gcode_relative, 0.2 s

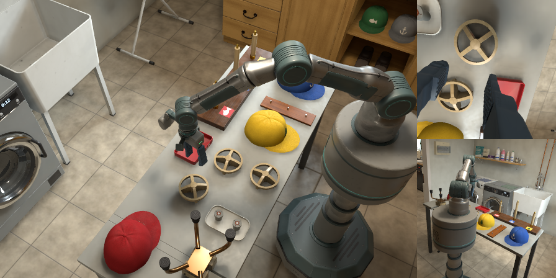R 507 512 182, -1 -2 -100, 100 4 -1, 56. Base. Camera -143 1102 1422, 41 -44 -80, -73 -68 0

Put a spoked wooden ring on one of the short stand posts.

G91 G1 X-9.7 Y25.6 Z-24.6 A-0.3 B-0.3 C4.0 S55.9
